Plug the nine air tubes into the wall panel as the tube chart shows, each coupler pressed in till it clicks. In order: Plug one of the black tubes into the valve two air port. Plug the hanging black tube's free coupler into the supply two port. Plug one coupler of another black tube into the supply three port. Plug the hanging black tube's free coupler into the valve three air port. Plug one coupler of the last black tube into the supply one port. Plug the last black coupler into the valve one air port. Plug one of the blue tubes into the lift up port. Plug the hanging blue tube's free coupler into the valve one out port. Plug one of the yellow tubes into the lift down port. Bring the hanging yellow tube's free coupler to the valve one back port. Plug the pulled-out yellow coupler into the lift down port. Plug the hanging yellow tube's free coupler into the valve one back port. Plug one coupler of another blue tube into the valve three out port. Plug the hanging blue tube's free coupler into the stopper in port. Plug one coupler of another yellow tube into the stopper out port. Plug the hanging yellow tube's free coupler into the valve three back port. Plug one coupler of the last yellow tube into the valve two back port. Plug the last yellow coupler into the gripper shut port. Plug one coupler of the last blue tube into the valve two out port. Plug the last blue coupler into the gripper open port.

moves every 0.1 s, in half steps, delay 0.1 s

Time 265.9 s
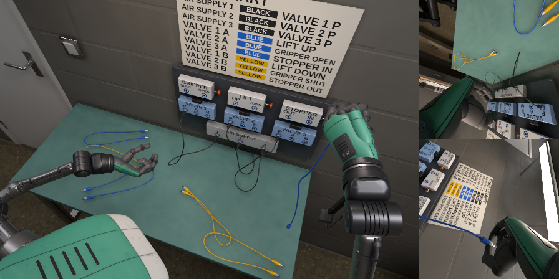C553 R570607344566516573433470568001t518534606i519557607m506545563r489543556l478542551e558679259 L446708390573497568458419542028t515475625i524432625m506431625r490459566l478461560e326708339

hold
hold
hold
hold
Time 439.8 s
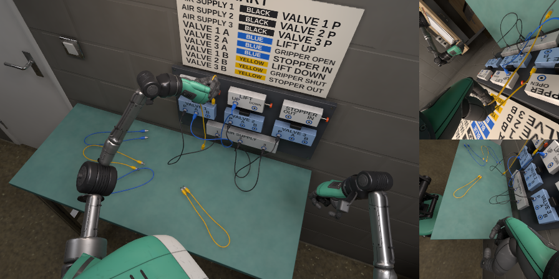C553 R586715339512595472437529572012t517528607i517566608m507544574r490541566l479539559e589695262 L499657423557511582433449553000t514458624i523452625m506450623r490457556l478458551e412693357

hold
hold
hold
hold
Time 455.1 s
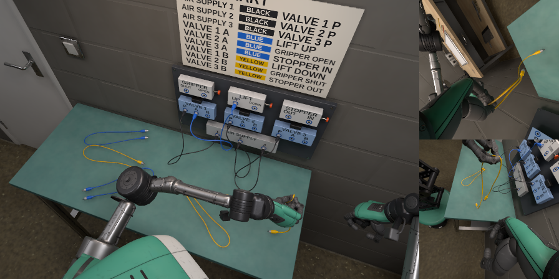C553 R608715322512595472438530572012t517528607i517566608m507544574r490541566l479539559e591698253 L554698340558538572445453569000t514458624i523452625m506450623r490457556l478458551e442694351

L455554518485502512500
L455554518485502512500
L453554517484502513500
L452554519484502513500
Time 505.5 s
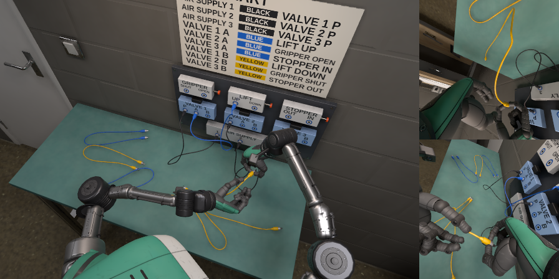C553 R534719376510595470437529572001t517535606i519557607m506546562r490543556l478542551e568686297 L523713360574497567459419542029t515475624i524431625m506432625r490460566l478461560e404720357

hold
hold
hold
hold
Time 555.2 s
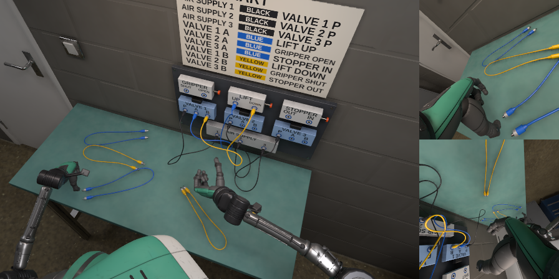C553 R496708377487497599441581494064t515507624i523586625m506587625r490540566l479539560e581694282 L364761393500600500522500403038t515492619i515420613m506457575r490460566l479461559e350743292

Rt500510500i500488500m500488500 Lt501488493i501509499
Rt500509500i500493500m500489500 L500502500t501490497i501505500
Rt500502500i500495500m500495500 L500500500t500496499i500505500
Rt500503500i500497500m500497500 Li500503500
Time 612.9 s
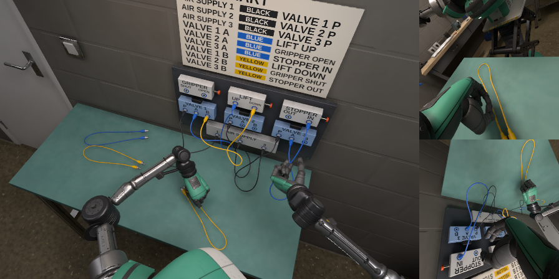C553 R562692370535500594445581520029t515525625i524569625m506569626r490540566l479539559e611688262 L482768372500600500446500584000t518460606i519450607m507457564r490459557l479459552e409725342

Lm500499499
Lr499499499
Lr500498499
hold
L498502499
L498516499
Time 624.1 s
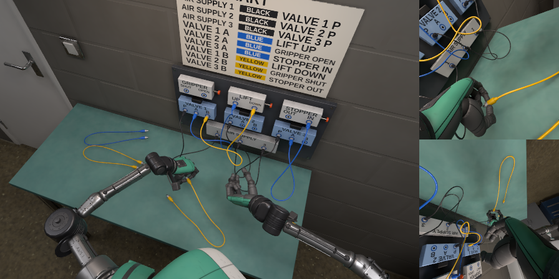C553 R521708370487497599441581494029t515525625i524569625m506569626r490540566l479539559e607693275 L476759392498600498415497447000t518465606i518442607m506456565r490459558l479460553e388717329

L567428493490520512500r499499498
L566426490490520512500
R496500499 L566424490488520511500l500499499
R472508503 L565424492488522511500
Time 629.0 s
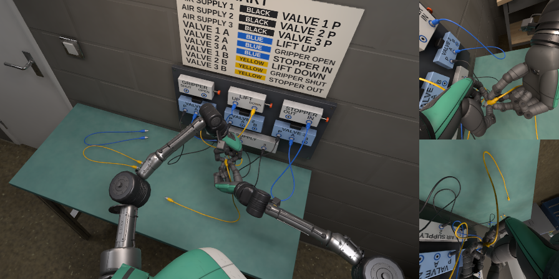C553 R512715383486500599442581492006t515536625i524556627m507558627r490540566l479539559e597693289 L510719387473595484406470485001t517465606i519443607m506455563r490457556l478459551e437699351

Rt501514495i498492497m499488496r500500497l501500497
Rr500500497
R500498500t501514496r500500497l501501497
Rt501516495i498492497m499488495r500500497
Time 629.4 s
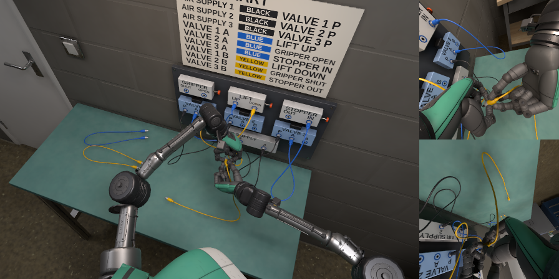C553 R512715383486500599442581492004t515537624i524554626m506558627r490540563l479539557e597693289 L510719387473595484406470485001t517465605i519443607m506455563r490457556l478459551e437699351

Rt502517494i498491497r500500497l500500498
Rt502518493i498491496m500487494r500500497l500500498
Rm500487494l500500498 Lt503492497
Rr500501497l500501498
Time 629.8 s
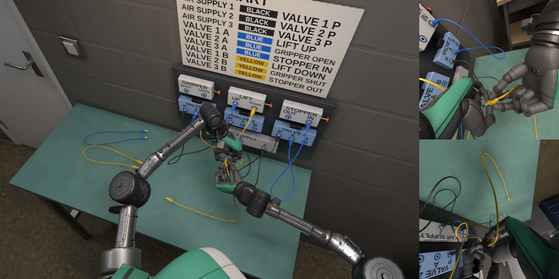C553 R512715383486500599442581492002t515538624i524553626m506558627r490540560l479540554e597693289 L510719387473595484406470485001t517465605i519443607m506455563r490457556l478459551e437699351

Lt502496499i501505498
Lt500499500i500501500
Rr499501499l500501499 Lt500501500i500499500
Lt500502500i500499499
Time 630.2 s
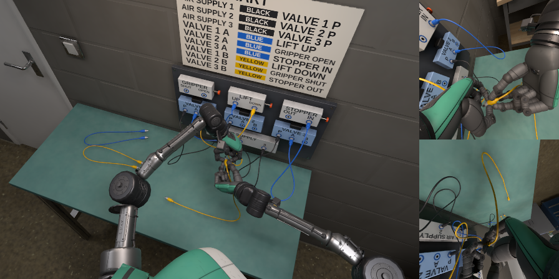C553 R512715383486500599442581492002t515538624i524554625m506558627r490541557l479541552e597693289 L510719387473595484406470485001t517465606i519442608m506455563r490457556l478459551e437699351

Lt501503500i500498499
Rr500501499l500500499 Lt501504501i500498500
Lt501507502i499493500m500501504r500501502l500501502
Lt501509503m500500506r500500504l501502505
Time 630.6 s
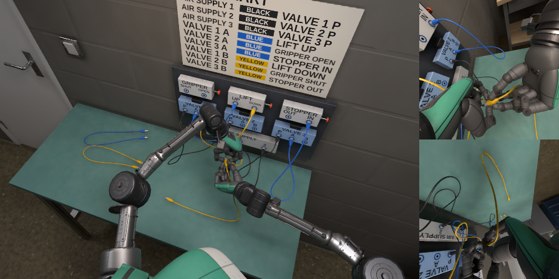C553 R512715383486500599442581492002t515538624i524554625m506558627r490542557l478542551e597693289 L510719387473595484406470485004t516467605i519439607m506455563r490457556l478459551e437699351

Lt501508502m500500506r500501504l500501504
Rt501512496i498494498m499490495r500501499 Lt501503500m500500506r500502506
Lt500498500i499500501m500501505l500500502
Rr500501500 L499498502t500497500r500500503
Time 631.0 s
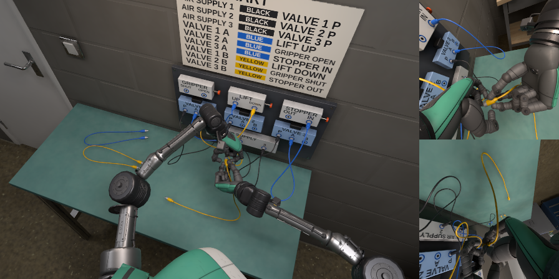C553 R512715384487500599442581492002t515538624i524554625m506558627r490542556l478542551e597693289 L510719387473595484406470485016t517476607i518433607m506456570r490459561l478460555e436699351

L500490512t500497500m500500502r500500502
L503474528r500500502l501500502
L487466542
L449472545
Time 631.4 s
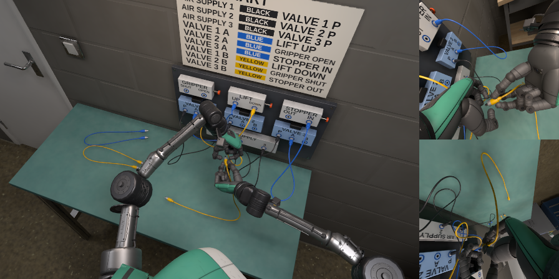C553 R512715384487500599442581492003t515538624i524554626m505557627r490543556l478542551e597693289 L510717390473595483406471485012t518473607i517433608m506457574r490459565l478460557e439697351

L422492535501494498500l500500501
L421520511502482494500
L430540490502474489500e391540491
L433546482502470489500e386542478
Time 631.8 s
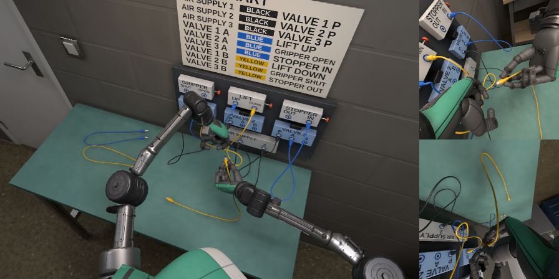C553 R512715384486500599442581492003t515538624i524554626m505557627r490543556l478542551e597693289 L497716397476595483406473480012t517472607i517433608m506457574r490459566l478460559e432698350

L434548481502468489500e391538469
L434550481502468489500
L434550481500468488500
L432546480502470487500
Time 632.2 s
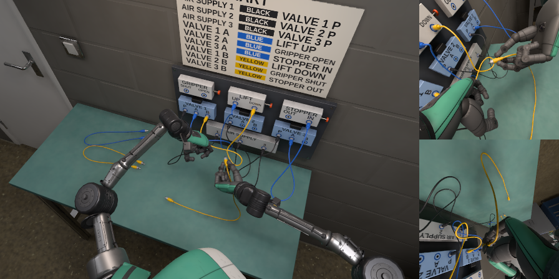C553 R512715383486500599442581492003t515538624i524554626m505557627r490543556l478542551e597693289 L483726393488597480411481458012t517472607i517433608m506457574r490459566l478460559e408707344

L430548478503470488500
L432548480502468489500
L432550480500468488500
L432550480503468488500
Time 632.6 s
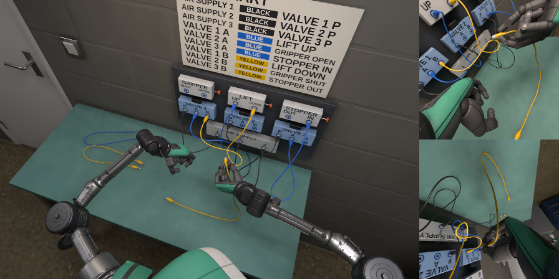C553 R512715384486500599442581492003t515538624i524554626m505557627r490543556l478542551e597693289 L469737389501598481422489438012t517472607i517433608m506457574r490459566l478460559e389711331

L432550480503468488500
L435552479502468489500
L443548482501472491500
L456536488501480491500
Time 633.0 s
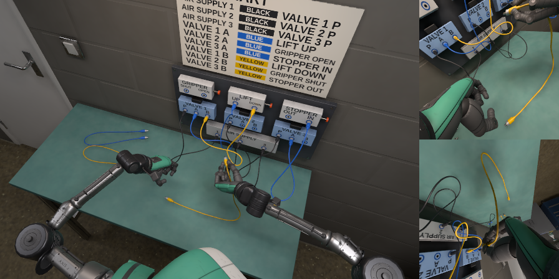C553 R512715384486500599442581492003t515538624i524554626m505557627r490543556l478542551e597693289 L456748385514598485439497421012t517472607i517433608m506457574r490459566l478460559e375709313

L472524491502486494500
L484514495
L494506498500496500500
hold
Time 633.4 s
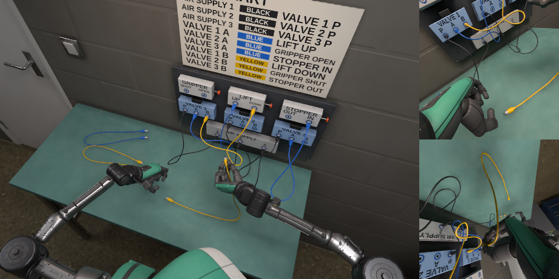C553 R512715384487500599442581492003t515538624i524554626m505557627r490543556l478542551e597693289 L449754383520597488448500415012t517472607i517433608m506457574r490459566l478460559e371705304

L500500500
hold
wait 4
L507520493
L516544487
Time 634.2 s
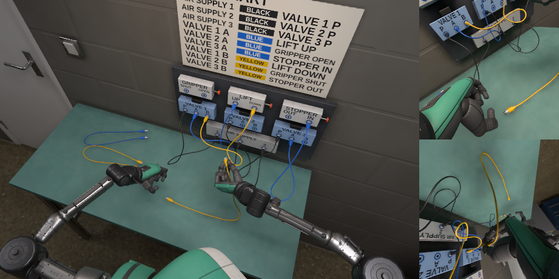C553 R512715384487500599442581492003t515538624i524554626m505557627r490543556l478542551e597693289 L449754383521597488449500414012t517472607i517433608m506457574r490459566l478460559e371705304

L521558483
L521562483
L520560484
L518554483
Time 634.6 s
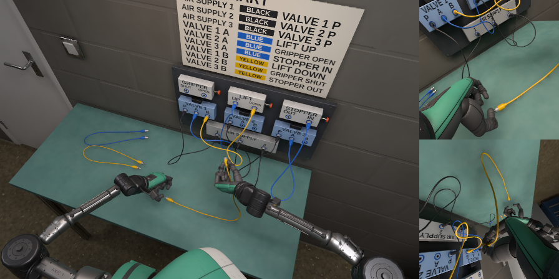C553 R512715384487500599442581492003t515538624i524554626m505557627r490543556l478542551e597693289 L453767380520597487449500414012t517472607i517433608m506457574r490459566l478460559e372706305

L511540490
L502530497
L498522499
L500516500
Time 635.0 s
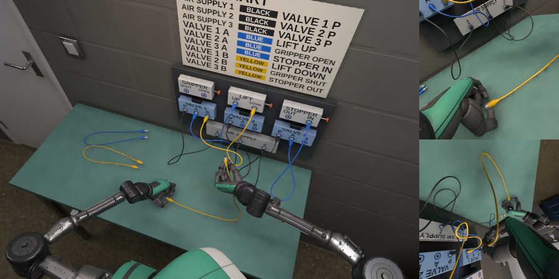C553 R512715384487500599442581492003t515538624i524554626m505557627r490543556l478542551e597693289 L455776378521597487449500414012t517472607i517433608m506457574r490459566l478460559e372708307

L500510500
hold
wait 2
Lt500495500i501505500
hold
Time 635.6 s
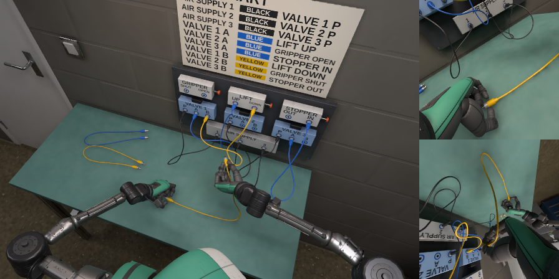C553 R512715383487500599442581492003t515538624i524554626m505557627r490543556l478542551e597693289 L455777378521597488449500414012t518472606i517434608m506457574r490459566l478460559e372708307

Li501505500
Li500505500
Li500505500
L500502500t499498501i500505501
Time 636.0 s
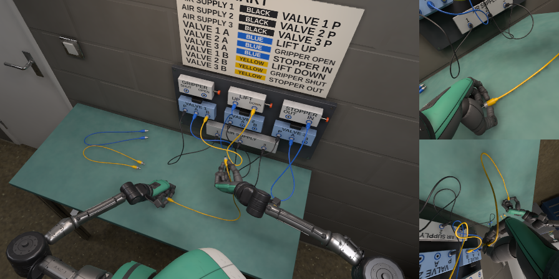C553 R512715383487500599442581492003t515538624i524554626m505557627r490543556l478542551e597693289 L455777378521597488449500414004t518468606i518440607m506457574r490459566l478460559e372708307

L498500499t500501500i500500501
Lt500498498i501502498m500500499r500500499
Lt500494497i501506496m500500497r500500497l501500498
Lt501492496i502508495
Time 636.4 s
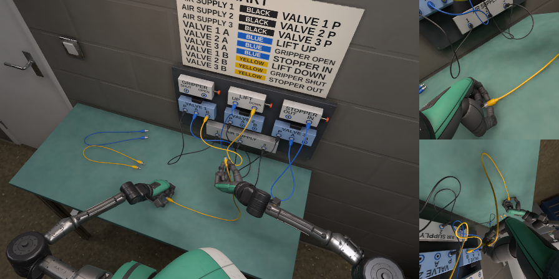C553 R512715384487500599442581492003t515538624i524554626m505557627r490543556l478542551e597693289 L455777378521597488449500414003t518468606i519442608m506457574r490459566l478460559e372708307

Lt501494498i501506497m500500497r500500497l501500497
R513492499500504500500 L500498500t500497499i500503499m500500497r500500497
R534478499500512500500 L500494500m500500497l500500498
R554464497500520500500 L501482498m500500497r500500497l500500498
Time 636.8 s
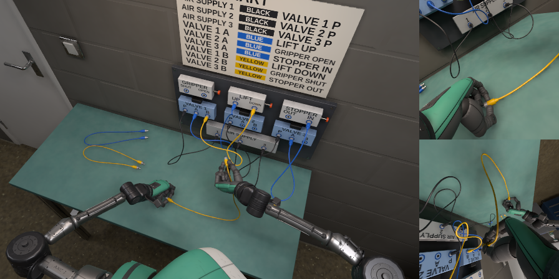C553 R513715384488500599442581493003t515538624i524554626m505557627r490543556l478542551e597693288 L455777378521597487449500414001t518466605i519443607m506456570r490460562l479460556e372708307

R569454497500526500500 L501470498m500500497l500500498
R576448497500528500500 L500452500
R579448496500530500500 L499432502m500500497r500499498l500499498
R578450498500530500500t501514495i498493497m500489495 L507428504497508501500
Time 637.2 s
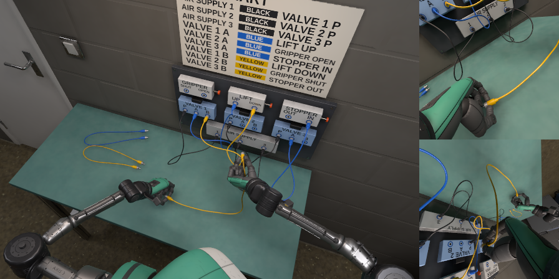C553 R527706383505500600441581503003t515538624i524554626m505557627r490543556l478542551e601690282 L455771378521597488449500414001t518466606i518443608m506456566r490460559l479460554e372707306

R579448499501530498500e508474474 L522436507493520503500
R578450508501528498500t501513496i498494498m500490496 L536442511490528505500m500499499r500499499l500499499
R576454519500526500500 L539442513488532507500
R566468541500520500500 L539442513488534507500r500499499e541518569
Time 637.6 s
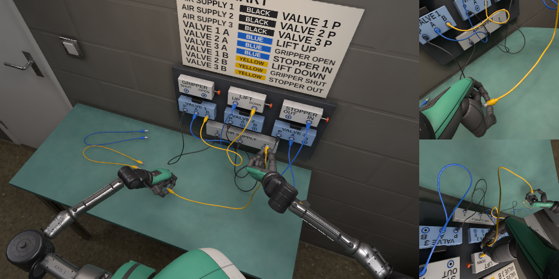C553 R545695383526500597443581515002t515538624i524554625m505557627r490543556l478542551e603685277 L459756379517597482439496421001t518466606i518443608m506456564r490459557l478459552e374708311

R550482566500510500500 L540442512488534507500e548510572
R535494575500504500500t501514495i499493497 L540440512488534507500
R524500566t501516494i499492497m500489495 L540442512487534508500
R513500542t501518493m500488494 L541442510490534508500
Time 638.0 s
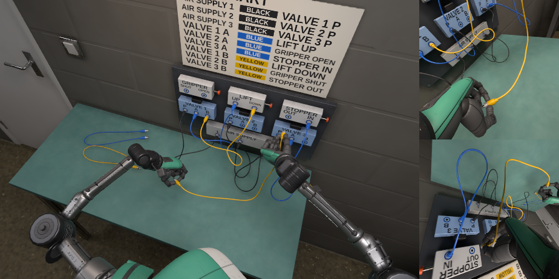C553 R557690395535500594445581520003t515538625i524554626m505557627r490543556l478542551e600685281 L466744381505595471422486439002t518466606i518443608m506455563r490458557l478458551e384711325

R503498517i497492497 L541442510490534508500
R499498502t501515495i497493498m500489495 L541440510488534507500
Rt501512496i498495498m500490496 L541440510488534507500
L538446508490532508500t501497498i501504498
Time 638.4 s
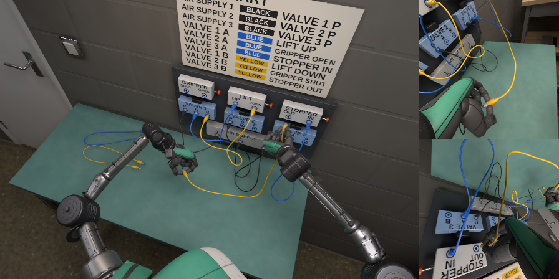C553 R559690400535500594445581521002t516538624i524553626m506557627r490543556l478542551e598685284 L474731383492593464410477463002t518466606i518443607m506455563r490458557l478458551e399710339

Rt501513495i499494497 L532454506491528506500t501497499
L523468505494520506500
L512480503496512502500
L504490501
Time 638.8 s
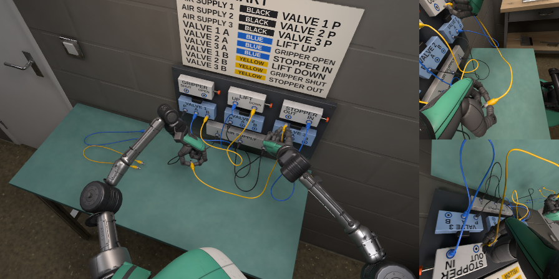C553 R559690400535500594445581521002t516538624i524553625m506557627r490543556l478542551e598685284 L481721385480590460406471483002t518466606i519443607m506455563r490458557l478458551e415705347

hold
hold
hold
hold
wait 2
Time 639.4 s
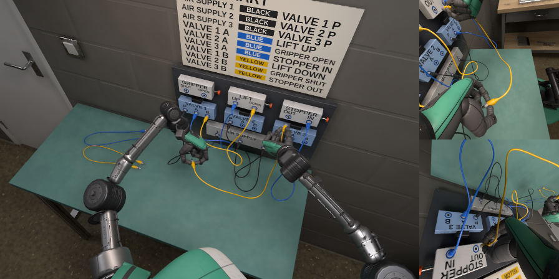C553 R559690400535500594445581521002t516538624i524553625m506557627r490543556l478542551e598685284 L481720385479589460405471485002t518466606i519443607m506455563r490458557l478458551e417705348

hold
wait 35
Lt500496498i500503499
hold
hold
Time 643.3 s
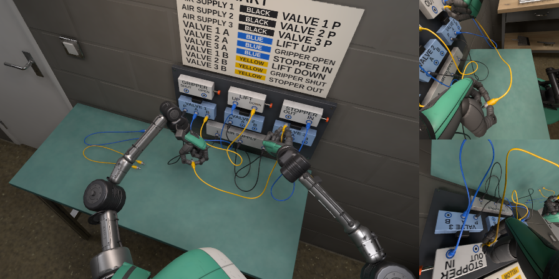C553 R559690400535500594445581520002t516538624i524553625m506557627r490543556l478542551e598685284 L481720385479589460405471485002t518466606i519443607m506455563r490458557l478458551e417705348

hold
hold
hold
hold
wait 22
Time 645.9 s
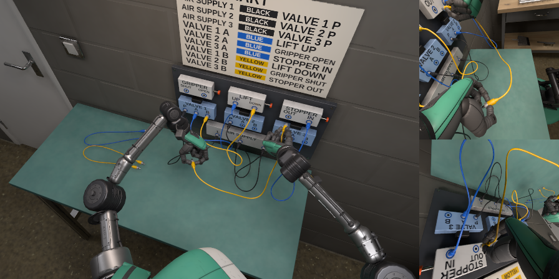C553 R559690400535500594445581521002t516538624i524553625m506557627r490543556l478542551e598685284 L481720385479589460405471485002t518466606i518442608m506455563r490458557l478458551e417705348

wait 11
R515500514504494498500
R526500529507490497500
R522500529t500514496i498494498m500489495
R504498519t500513496
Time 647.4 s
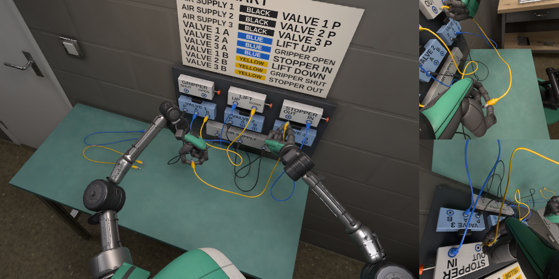C553 R562690403532498595445581520002t516538624i524553625m506557627r490543556l478542551e599687284 L481720385479589460405471485002t518466606i518442608m506455563r490458557l478458551e417705348

R494498513
R495498511
R501500510e495496504
R506500509502498501500e499494502
